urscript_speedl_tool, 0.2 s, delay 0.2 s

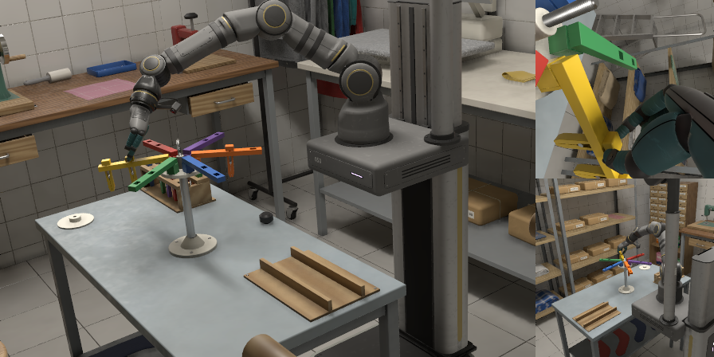R -371 523 1623, -45 89 -8, 6 -6 -100, 7, tips 12 26 104, 13 53 105, 5 37 56. Base. Camera 775, -3 35 94, 100 9 0

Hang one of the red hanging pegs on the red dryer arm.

speedl(in_tool([-0.031, -0.140, -0.123, 0.21, 0.16, 0.36]), a=5)
rq_move(216)
set_thumb([-0.001, -0.011, 0.000])
set_index([-0.002, 0.009, 0.000])
set_middle([0.000, 0.000, 0.009])
set_base([0.000, 0.000, 0.00])
